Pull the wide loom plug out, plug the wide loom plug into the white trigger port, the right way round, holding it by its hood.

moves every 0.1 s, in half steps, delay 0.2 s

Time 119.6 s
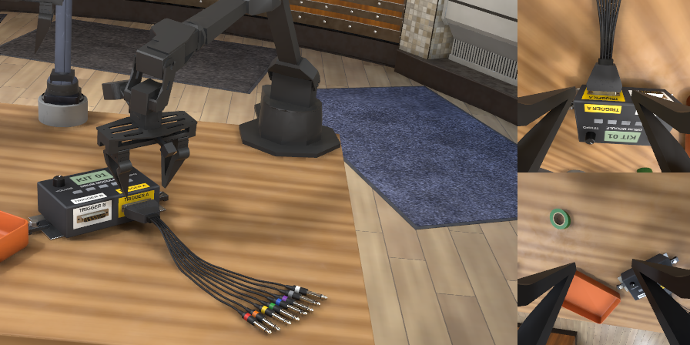C524 R411590560499600500599501512066 L468631522493599511421502439066

L490538508
L490530508496500501500
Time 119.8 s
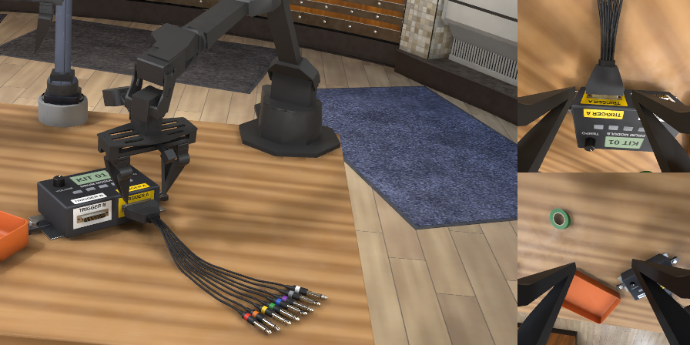C524 R411590560499600500599501512066 L468635522493599511421501438066

L490520506
L493510503
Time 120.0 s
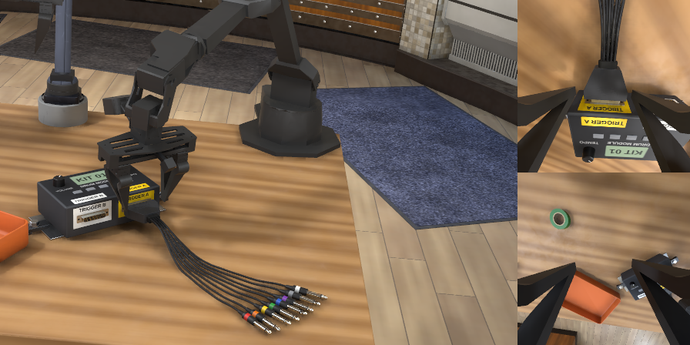C524 R411590560499600500599501512066 L467638523492599511421501438066

hold
hold
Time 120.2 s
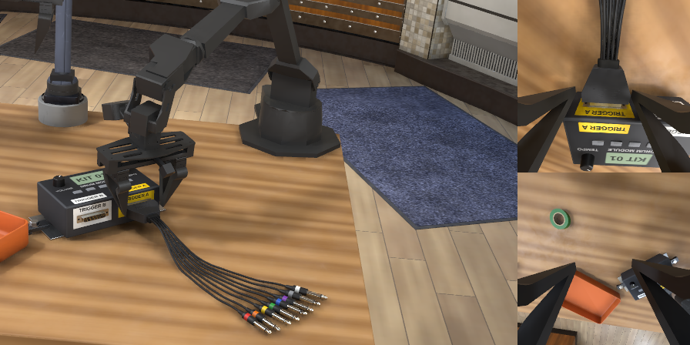C524 R411590560499600500599501512066 L467640523492599510421500438066

hold
L497494499498500501460
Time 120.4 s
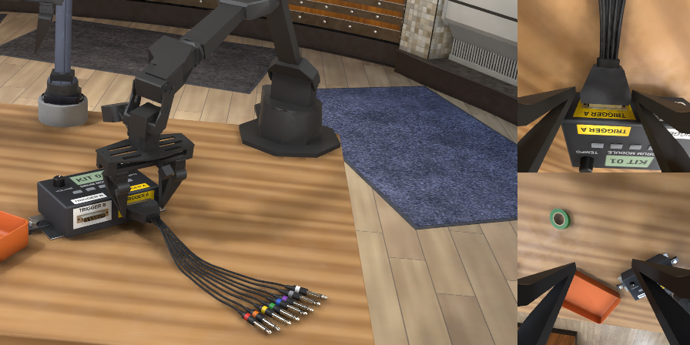C524 R411590560499600500599501512066 L467640523492599510421500438066

L497494499499500503460
L497494499499500503460
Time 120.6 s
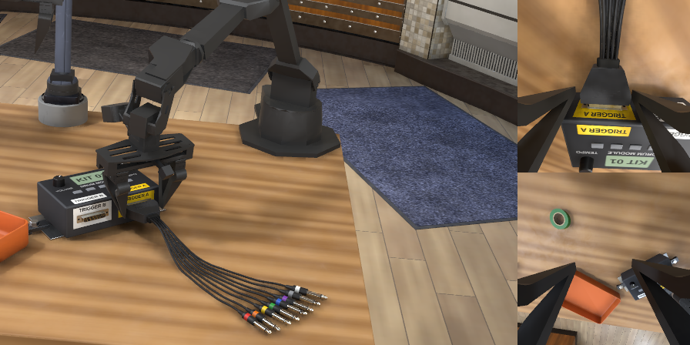C524 R411590560499600500599501512066 L467640523492599510421500438065

L497494499498500501460
L501494502498500501490
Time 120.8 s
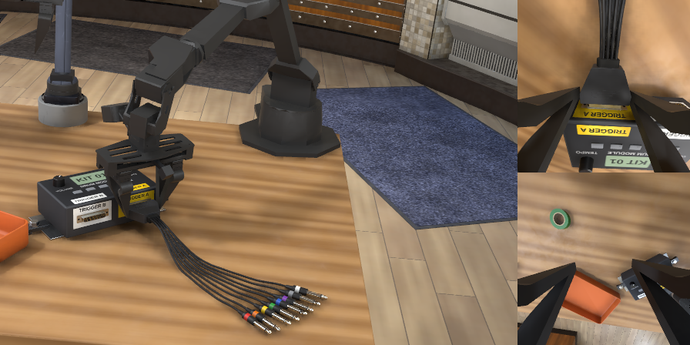C524 R411590560499600500599501512066 L466640523492599510422499438052

L501494502498500501490
L501494502498500501490
hold
L501494502500500500500
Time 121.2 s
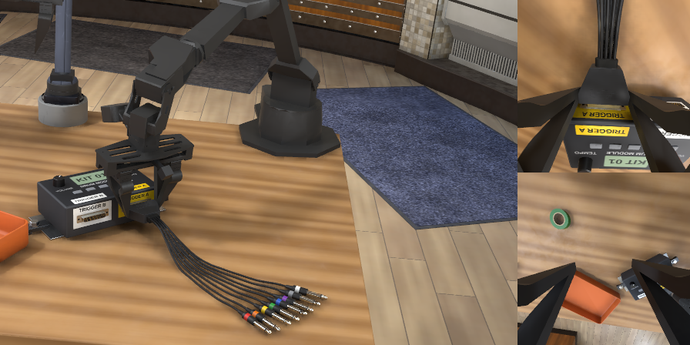C524 R411590560499600500599501512066 L466640523492599509422499438052

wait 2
L527482476494494500500
L553470455487486501500
L580468436487470499500
L605466422484460498500
L609466418482476498500
L608464420480500499500
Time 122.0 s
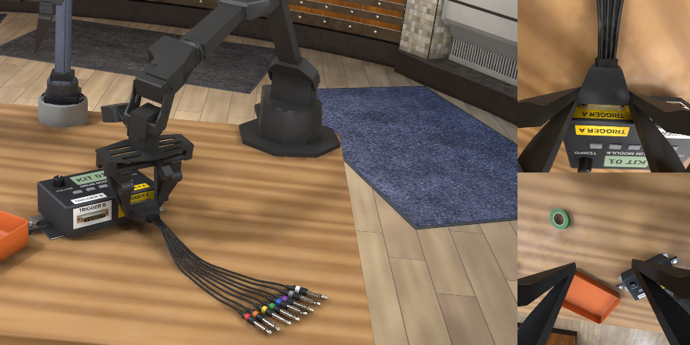C524 R411590560499600500599501512066 L466640523492599509422499437052

L601466423483488500500
L592466429487464499500
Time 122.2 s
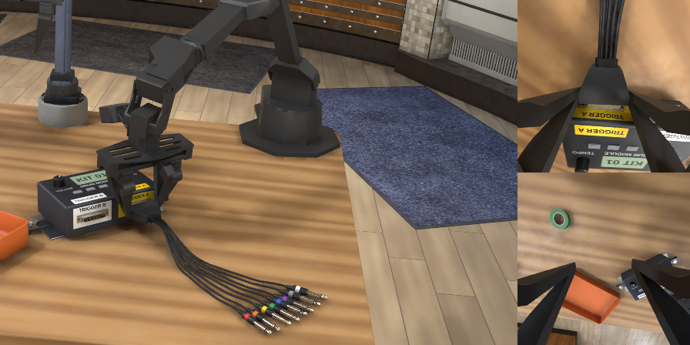C524 R411590560499600500599501512066 L467640523491599509423499436052

L584466434487476499500
L577466439486494501500
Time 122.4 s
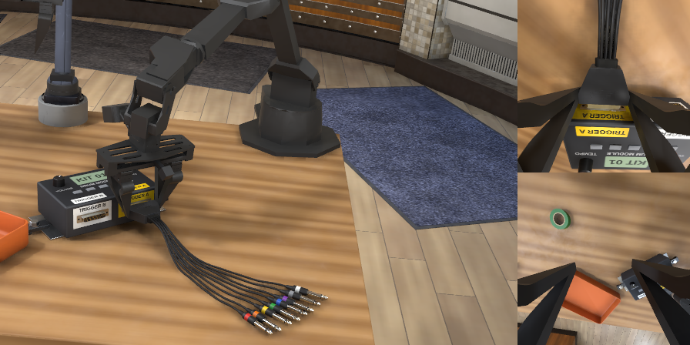C524 R411590560499600500599501512066 L467640523491599509421499439052

L573466441484506502500
hold
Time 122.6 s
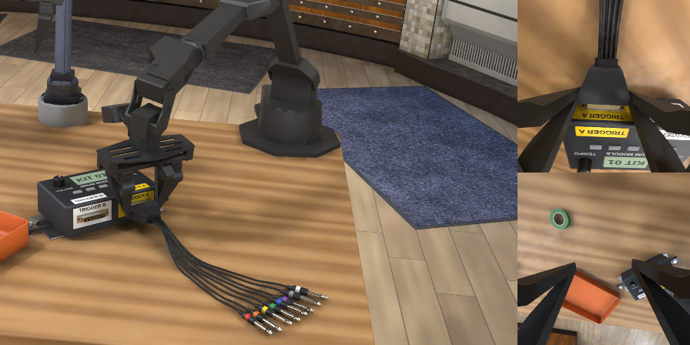C524 R411590560499600500599501512066 L467640523491599509423499436052

hold
hold
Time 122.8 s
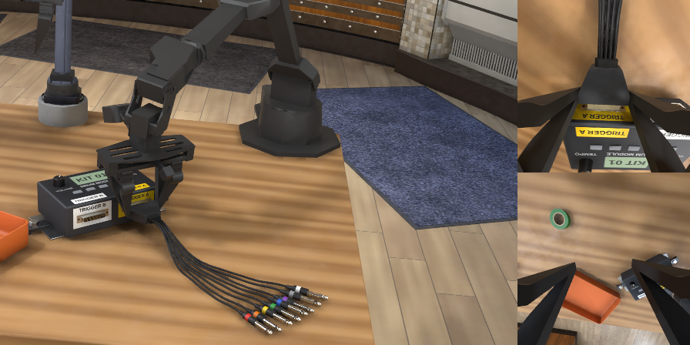C524 R411590560499600500599501512066 L467640522491599509420498440052

hold
hold
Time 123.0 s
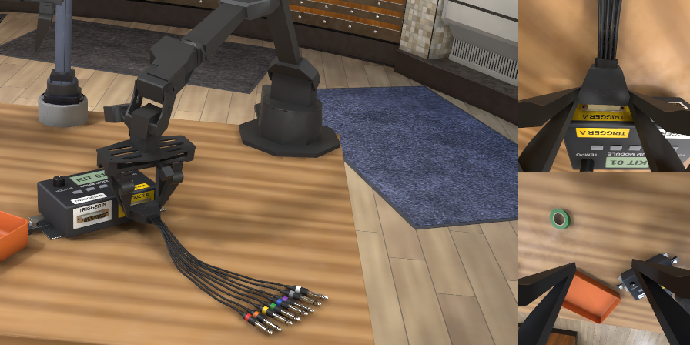C524 R411590560499600500599501512066 L467640522491599509420498440052

hold
L570466444487478501500
L566464444489464500500
L566464444487476501500
L566464444486490501500
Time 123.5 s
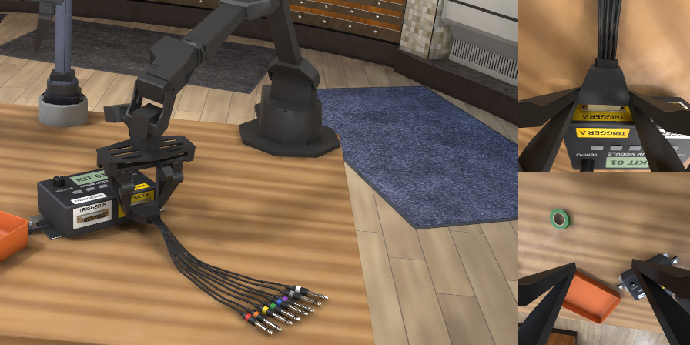C524 R411590560499600500599501512066 L467640522491599509420498440052

L563464447486506501500
L541464462488506503500
